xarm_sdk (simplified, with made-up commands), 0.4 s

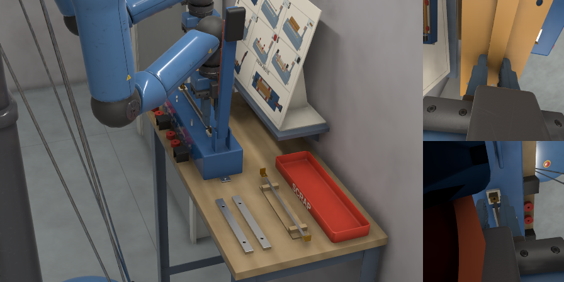R 388 -76 117, 0 0 -100, -98 17 0, 20. L 500 189 149, 0 0 -100, -99 17 0, 20. Base. Camera -326 -1362 974, 41 74 -53, 88 -48 0
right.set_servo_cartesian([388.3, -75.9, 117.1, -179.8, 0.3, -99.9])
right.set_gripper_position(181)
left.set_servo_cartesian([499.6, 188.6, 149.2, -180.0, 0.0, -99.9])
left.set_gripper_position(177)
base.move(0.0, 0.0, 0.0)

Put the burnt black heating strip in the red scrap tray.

right.set_servo_cartesian([388.8, -76.8, 94.5, -179.8, 0.3, -99.9])
left.set_servo_cartesian([499.8, 188.5, 149.1, -179.9, 0.0, -99.9])
left.set_gripper_position(84)
base.move(-0.1, -0.1, 0.0)
